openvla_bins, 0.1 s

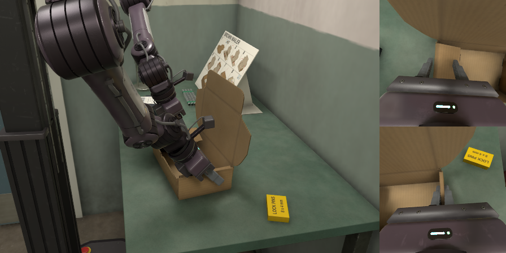R 69 131 870, 62 58 53, 34 41 -85, 8. L -21 11 1042, 38 76 52, 35 41 -84, 51. Base. Camera 532, 1 -90 -43

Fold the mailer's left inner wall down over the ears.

128 128 128 128 128 128 0 129 133 132 132 132 118 87 128 128 128
